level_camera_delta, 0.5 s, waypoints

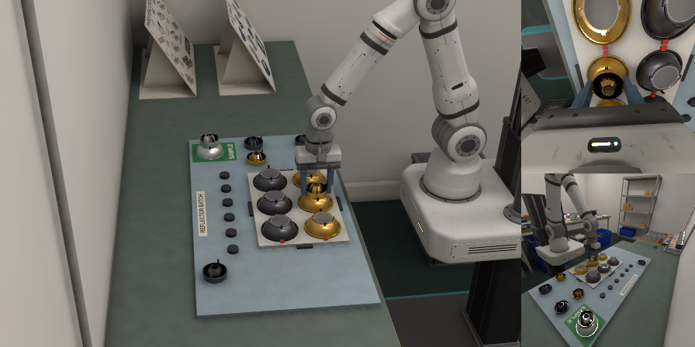R 144 1097 1617, 0 100 0, -99 0 -10, 55. Base. Camera 1166, 0 54 84, 100 0 0

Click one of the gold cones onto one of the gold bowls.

R501489500500500499489 B500500500
